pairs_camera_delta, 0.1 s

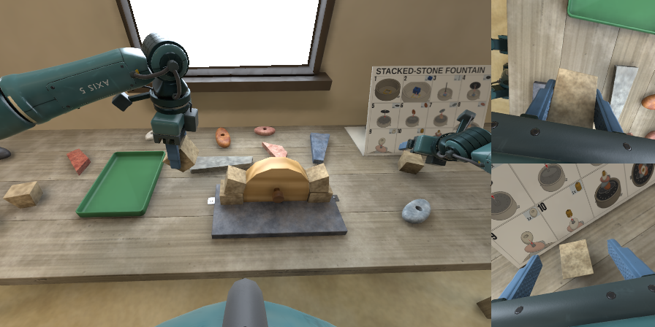R 542 -40 673, 28 0 96, 93 24 -27, 96. L -150 -20 493, -11 72 69, 3 -69 73, 50. Base. Head 0 42. Camera 511, 0 -74 -67

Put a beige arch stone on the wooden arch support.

R: position x=+0 y=+0 z=+0 | L: position x=+51 y=-15 z=-2 rotation rx=+0.0 ry=+2.3 rz=-4.8 grip=-10 | base forward=+0 left=+0 turn_left=+0.0 | head pan=-0.2 tilt=+0.0
